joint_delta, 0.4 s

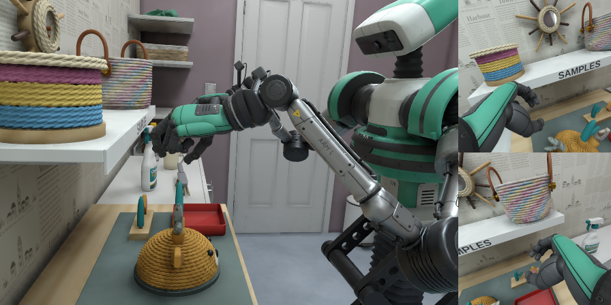R joints 29 45 -6 129 36 -77 83, 533 -214 319, 48 58 -66, 82 -57 9, 30, tips 15 23 124, 24 68 125, 6 69 125, -10 40 66, -21 39 60. L joints 40 37 -14 114 44 -71 39, 575 166 308, 33 -45 -83, -94 -4 -35, 31, tips 15 -24 124, 24 -69 125, 7 -71 125, -10 -40 65, -21 -39 59. Torso joints 293. Base. Camera 560 782 443, -13 -97 -21, -99 12 5

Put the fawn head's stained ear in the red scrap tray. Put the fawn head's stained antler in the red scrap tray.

R534455380403546581360499t500502500i500501499m500500500r500501500l501500500 L518496415510385440528502t500501500i500498501m500499500r500500501l501500501
